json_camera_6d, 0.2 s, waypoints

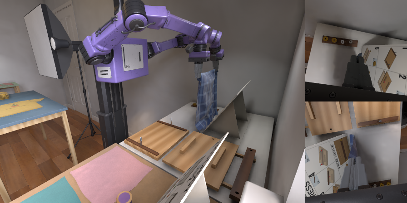R 241 -138 783, 4 95 32, -78 -17 60, 2. L 430 -227 1002, 31 74 60, 77 17 -61, 2. Base. Camera 1239, -3 -95 -32
{"right": {"position": [0.241, -0.138, 0.783], "rotation": [-0.627, 0.269, -0.731, -0.778, -0.173, 0.603], "gripper": 0.002}, "left": {"position": [0.430, -0.227, 1.002], "rotation": [0.552, -0.655, 0.515, 0.774, 0.173, -0.610], "gripper": 0.002}, "base": [0.000, 0.000, 0.000]}

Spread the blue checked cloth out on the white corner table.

{"right": {"position": [0.207, -0.107, 0.824], "rotation": [-0.628, 0.265, -0.732, -0.778, -0.180, 0.602], "gripper": 0.000}, "left": {"position": [0.397, -0.195, 1.043], "rotation": [0.555, -0.650, 0.519, 0.775, 0.178, -0.606], "gripper": 0.000}, "base": [0.000, 0.000, 0.000]}
